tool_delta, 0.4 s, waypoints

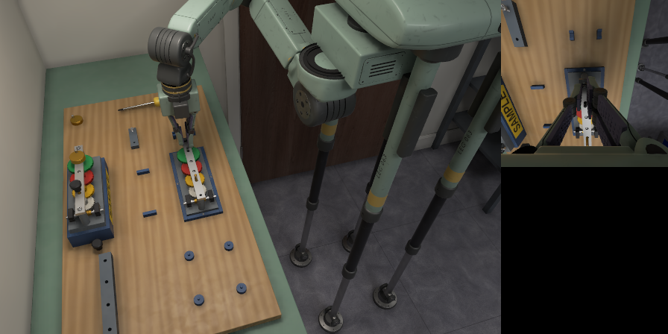R -154 697 721, 0 100 0, 97 0 24, 7. Base. Camera 791, 0 74 67, 100 -1 0

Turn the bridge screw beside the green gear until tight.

R500497500500500542493 B500500500
